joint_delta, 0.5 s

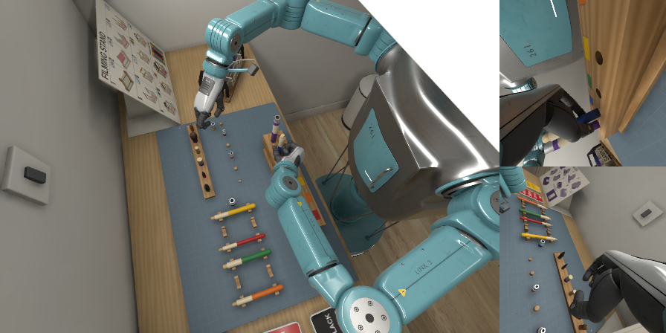R joints 108 37 -83 85 93 -62 0, 621 -123 164, 0 0 -100, 66 75 0, 13, tips 17 28 106, 17 66 107, 7 44 74. L joints 93 34 -97 108 -42 34 38, 424 -65 81, 34 -81 -48, 93 37 2, 0, tips 15 -35 124, 16 -55 125, 7 -44 67. Torso joints 194. Base. Camera 560 313 717, -5 -45 -89, -99 11 0

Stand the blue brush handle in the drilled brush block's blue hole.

R500500500500500500499500t500500500i500500499m500500500 L500499500499500500500516t500511500i499487500m499501506 B500500500
